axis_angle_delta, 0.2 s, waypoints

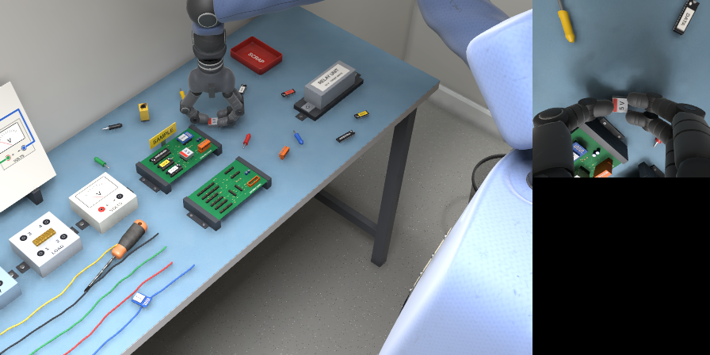R 921 -262 14, 0 -1 -100, -71 -70 0, 18, tips 0 -23 159, 15 18 160, -15 18 160. Base. Camera -119 744 1373, 44 -51 -74, -75 -66 1

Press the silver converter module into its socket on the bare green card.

position: 0.0 0.0 0.7; gripper: 0.3; thumb: 0.0 1.0 -0.4; index: 0.0 -0.8 -0.3; middle: 0.0 -0.7 -0.3
base: 0.0 0.0 0.0
